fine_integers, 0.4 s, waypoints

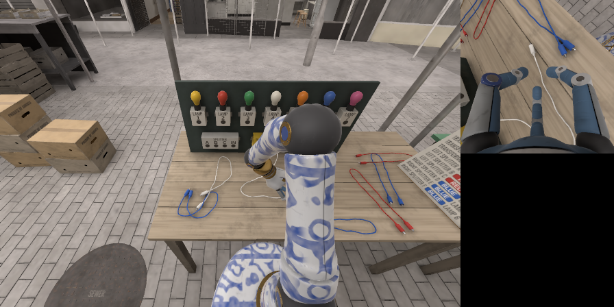R 430 -98 128, -6 -65 -75, -30 73 -61, 35, tips 0 -26 147, 23 13 147, -22 13 146. Base. Head 0 46. Camera 21 151 774, 70 0 -72, 0 -100 0
42960,-9834,12778,3984,-27701,10197,3549,0,-2562,14677,2267,1273,14656,-2225,1270,14633,0,0,0,11,7988

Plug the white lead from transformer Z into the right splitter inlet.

41187,-13259,6705,-593,-26865,10390,3521,0,-2529,14630,2276,1277,14661,-2167,1278,14636,-66,17,-1,15,7989
